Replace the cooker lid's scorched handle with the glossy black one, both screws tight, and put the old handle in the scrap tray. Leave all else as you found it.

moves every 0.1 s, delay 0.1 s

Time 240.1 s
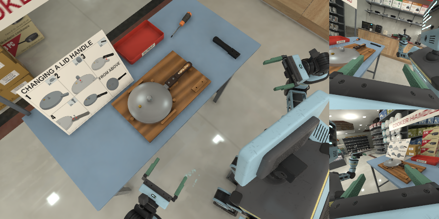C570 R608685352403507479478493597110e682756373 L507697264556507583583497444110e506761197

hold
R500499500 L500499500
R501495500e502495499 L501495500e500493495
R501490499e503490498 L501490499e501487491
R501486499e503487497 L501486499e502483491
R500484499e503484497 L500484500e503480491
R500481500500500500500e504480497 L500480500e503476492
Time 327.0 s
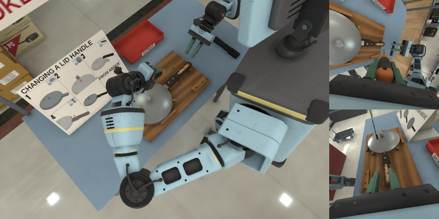C570 R530708393453567442424503565032e626678463 L493678351549562562551422537033e482661248

R476506471518497482500 L472504462526504523500
R475508472519499482500 L471506461521502526500
R476512473521500483500 L471508460516501529500
R476515473522502483500 L471511458512501533500
R477518474522504485500 L472512457507501535500
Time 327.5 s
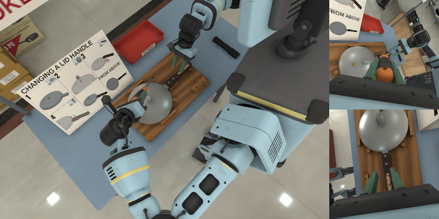C570 R516713378483594471424506565035e583672451 L477681330526550583585448505033e500655220

R480519478520504488500 L474512459503502534500e529474480
R485519484516503491500e466491457 L478511465501502529500e523484486
R491516491509502495500 L484508476500502521500
R495510495504501499500 L490504486499502513500
R499508499502500499500 L497504495499501505500
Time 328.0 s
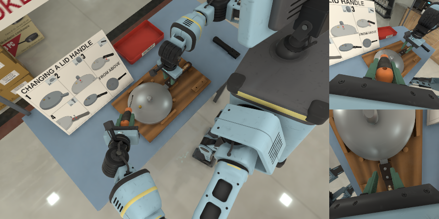C570 R507723369500600499429501570035e559666427 L465687311502553585600497500033e515642210

R499503500
L500500500
hold
hold
R501503501
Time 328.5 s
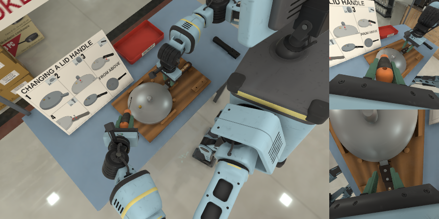C570 R507724369500600500429500570035e559666425 L464687311501553585600500500033e515642209

R501506501500500500488
R500508502500499500500
R500509502500499500486
R500508502
R500506501
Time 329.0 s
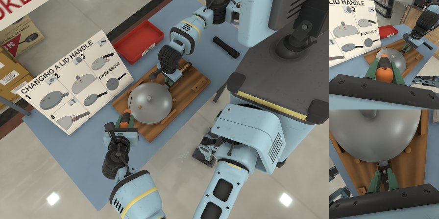C570 R508728370501600500428500569020e559668426 L464687311501553585600499500033e515642209

R500503500
hold
R500500500500499500480
R500500500
hold
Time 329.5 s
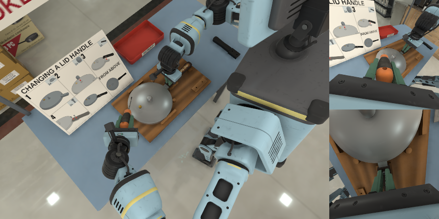C570 R507729370500600500428500569008e559669426 L464687311501553585600499500033e515642209

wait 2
R500499500
R500498500
R500497500
R500497500
R500498500
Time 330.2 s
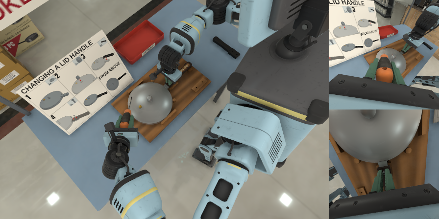C570 R507728370500600500427500569008e559668426 L464687311501553585600499500033e515642209

hold
hold
R500497500
R500494500
R503491500
R507490501
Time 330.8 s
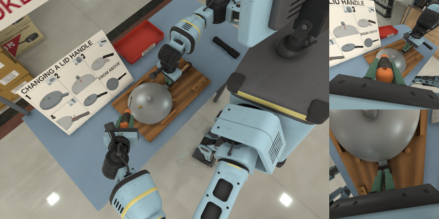C570 R508726370500600500427500569008e559668426 L464687311501553585600499500033e515642209

R518491503
R529494504
R536498506
R539502506500500500500
R542504506
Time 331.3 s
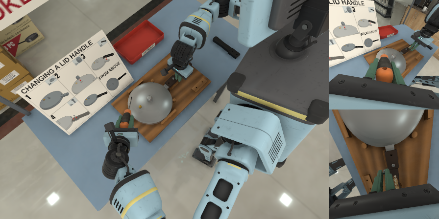C570 R522723372500600500427500569008e564666434 L464687311501553585600499500033e515642209

R542505506
R542505506
R541506506
R536507506
R529508505
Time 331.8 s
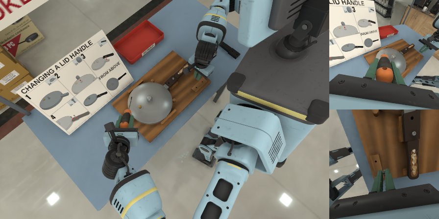C570 R545726374500600500427500569008e574670444 L464687311501553585600499500033e515642209

R518508503
R509507501
R503504500
R500502500
hold
